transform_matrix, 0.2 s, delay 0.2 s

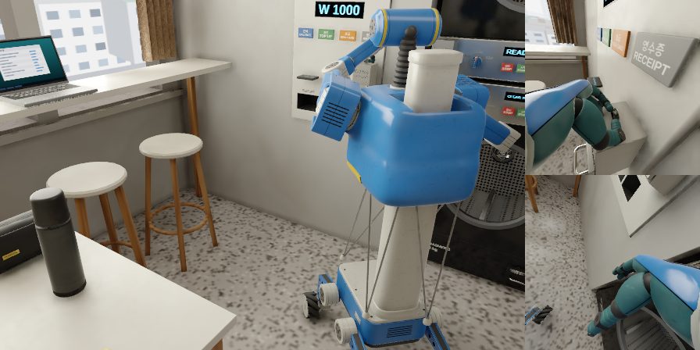R 385 -267 77, -21 0 -98, 98 0 -21, 96, tips 15 -12 123, 21 106 124, 4 106 125. L 747 -170 338, 52 -50 -69, -69 -73 0, 10, tips 17 -29 107, 18 -64 108, 6 -45 65. Base. Camera -1197 679 679, 90 -15 -42, -17 -99 0
right matrix: -0.001 0.977 -0.212 0.385 1.000 0.001 0.002 -0.267 0.003 -0.212 -0.977 0.077; gripper: 0.096; thumb: 0.015 -0.012 0.123; index: 0.021 0.106 0.124; middle: 0.004 0.106 0.125
left matrix: 0.501 -0.689 0.524 0.747 -0.475 -0.725 -0.498 -0.170 0.723 0.000 -0.691 0.338; gripper: 0.010; thumb: 0.017 -0.029 0.107; index: 0.018 -0.064 0.108; middle: 0.006 -0.045 0.065
base: 0.000 0.000 0.000

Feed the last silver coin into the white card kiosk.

right matrix: -0.001 0.977 -0.212 0.385 1.000 0.001 0.002 -0.267 0.002 -0.212 -0.977 0.077
left matrix: 0.500 -0.689 0.524 0.747 -0.476 -0.725 -0.498 -0.170 0.723 0.000 -0.691 0.332; gripper: 0.000; thumb: 0.017 -0.031 0.106; index: 0.018 -0.060 0.106
